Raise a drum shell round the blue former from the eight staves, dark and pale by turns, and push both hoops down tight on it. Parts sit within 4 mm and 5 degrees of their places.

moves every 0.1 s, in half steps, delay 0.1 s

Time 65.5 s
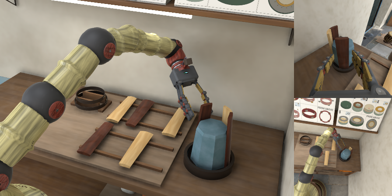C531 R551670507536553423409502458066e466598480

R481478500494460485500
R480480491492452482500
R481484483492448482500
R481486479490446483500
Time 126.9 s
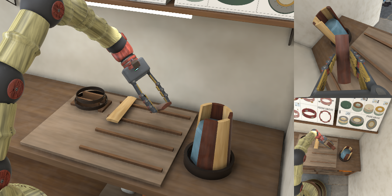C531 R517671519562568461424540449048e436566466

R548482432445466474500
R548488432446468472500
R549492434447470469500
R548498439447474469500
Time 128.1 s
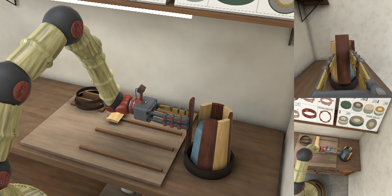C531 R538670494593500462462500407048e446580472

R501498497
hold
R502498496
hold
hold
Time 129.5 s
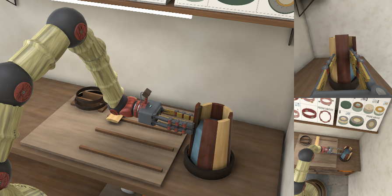C531 R542674493593504464463500407048e449582471

hold
hold
R501498497502500499517
hold
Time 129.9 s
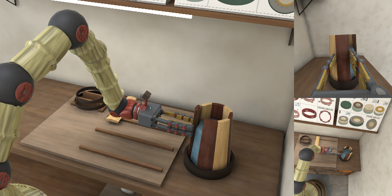C531 R542676493593504463463500407048e449583472

Re508498514
hold
hold
hold
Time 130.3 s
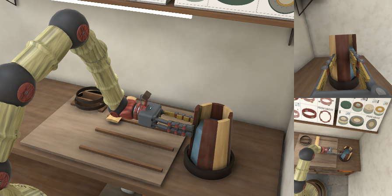C531 R542677493593503464464500407050e450583473

hold
hold
R496498498
R480496505
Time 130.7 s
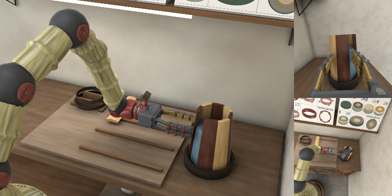C531 R542677493593503464463500407065e450583473

R463496512501502502500
R454496520511506503500
R455500527522512506500
R453506542534520510500
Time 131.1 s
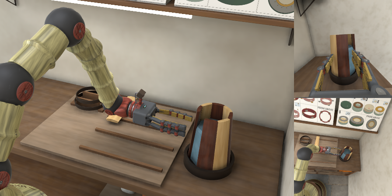C531 R535677496592505462462502408065e446582475

R448510554540526513500
R445512565546528515500
R445512568547530516500
R447512571547532516500
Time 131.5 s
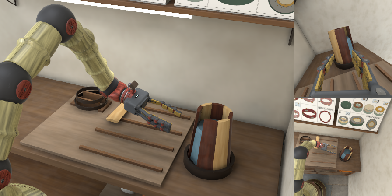C531 R526679505586521452449520416065e439581478

R446512574548532518500
R448512573548532518500
R446508574548532518500
R446508574547532521500
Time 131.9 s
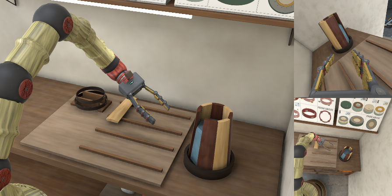C531 R513682522568550446427539444065e436581482

R446510574547532521500
R446508574548532523500
R444508575548532523500
R445508577547532524500
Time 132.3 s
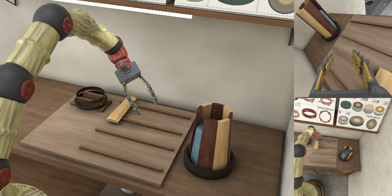C531 R502685538547575453412541476065e436582483

R444510575546532526500
R446512574547532528500
R448510573545532529500
R451516566541530527500
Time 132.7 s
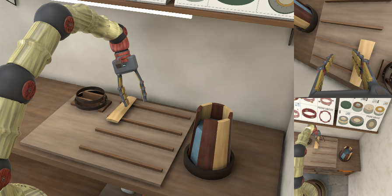C531 R490687554524593473404527509065e437581482

R456522556539528526500
R470528536531524521500
R484526521524520516500
R492518507513512511500
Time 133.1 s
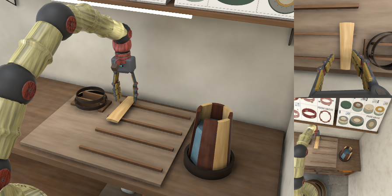C531 R481692567505600495406506532065e439580481

hold
hold
hold
hold
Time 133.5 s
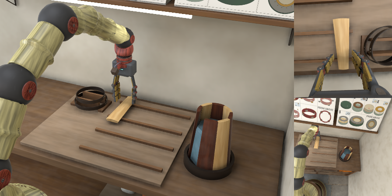C531 R480695568500600500407500537065e441581480

hold
R502510496502500499500
R502522496
R501526495
